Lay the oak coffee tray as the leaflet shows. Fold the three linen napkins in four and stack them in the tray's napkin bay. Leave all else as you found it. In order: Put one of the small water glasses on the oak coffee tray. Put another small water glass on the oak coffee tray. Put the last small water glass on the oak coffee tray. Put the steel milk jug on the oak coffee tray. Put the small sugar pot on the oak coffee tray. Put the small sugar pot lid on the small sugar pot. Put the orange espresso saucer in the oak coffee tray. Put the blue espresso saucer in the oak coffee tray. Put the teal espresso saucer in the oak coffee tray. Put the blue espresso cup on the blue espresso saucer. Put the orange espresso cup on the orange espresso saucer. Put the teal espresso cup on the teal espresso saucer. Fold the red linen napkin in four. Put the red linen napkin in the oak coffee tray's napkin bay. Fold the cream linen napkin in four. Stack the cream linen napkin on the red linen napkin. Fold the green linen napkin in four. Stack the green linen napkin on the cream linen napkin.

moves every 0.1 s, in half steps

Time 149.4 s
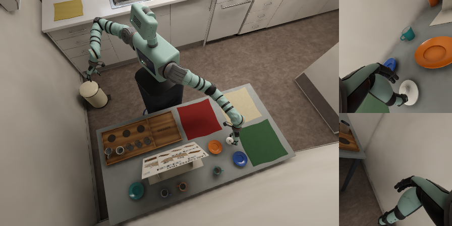C567 R347752434500600499425500434072t513497605i518581605m503582606e361704524 L613794317500600500482500598040t513487605i518435606m504434606e569743398

L495512503500498500500
L496516501
L498518502
L498516502
L498510500
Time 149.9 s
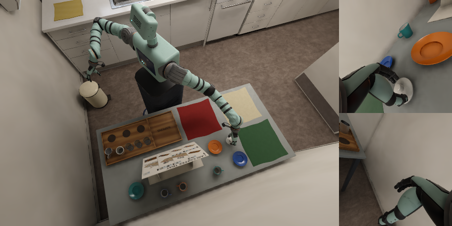C567 R347752434500600499425500434072t513497605i518581605m503582606e361704524 L613800317500600500482500598040t513487605i518435606m504434606e567745398

L500506500
L500502500
hold
L498498500
hold
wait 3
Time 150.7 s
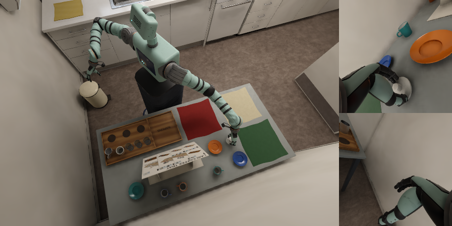C567 R347752434500600499425500434072t513497605i518581605m503582606e361704524 L613801317500600500482500598040t513487605i518435606m504434606e567745397

L496496501
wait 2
L500498500
hold
Lt500495500i500506500m500506500
hold
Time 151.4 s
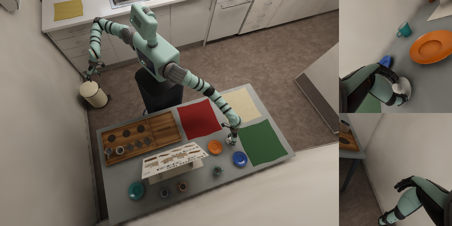C567 R347752434500600499425500434072t513497605i518581605m503582606e361704524 L612801317500600500482500598035t513485605i518437606m504437606e567745397

Lt500495500i500506500
Lt500495500i500506500m500506500
Lt500496500i500506500m500506500
Lt500496500i500507500m500506500
Lt500495500i500507500m500506500
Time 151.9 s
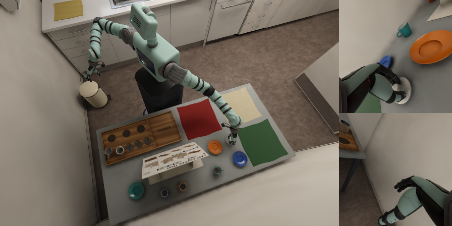C567 R347752434500600499425500434072t513497605i518581605m503582606e361704524 L612801317500600500482500598020t513479605i518446606m504445606e567745397

Lt500495500i500507500m500506500
Lt500495500i500507500m500506500
Lt500495500i500507500m500506500
Lt500495499i500507499m500506499
Lt500497499i500503499m500502499
